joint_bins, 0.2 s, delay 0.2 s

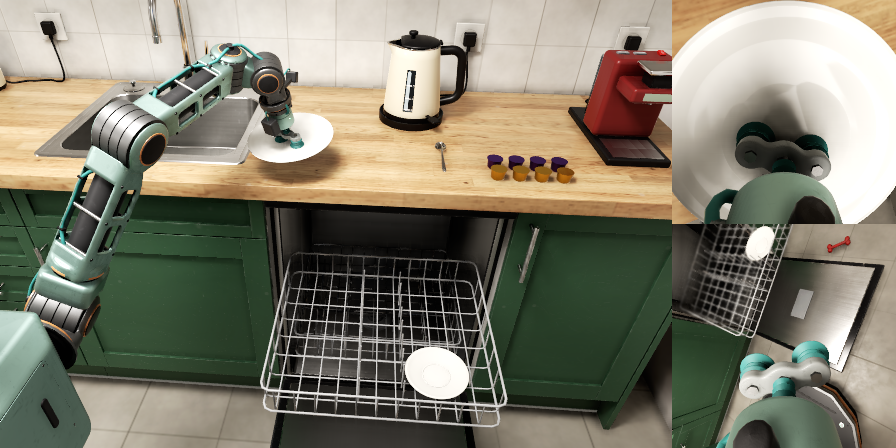R joints 130 40 89 118 57 -20 157, 473 -60 732, 32 56 -76, 55 -77 -33, 40. L joints 155 15 -68 66 -49 -63 -139, 436 675 825, 18 28 -94, 84 -55 0, 0. Torso joints 338. Camera 620 -362 1359, -6 80 -59, 100 8 0

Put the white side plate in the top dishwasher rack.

128 127 128 128 128 128 128 255 128 129 128 128 128 128 128 0 128
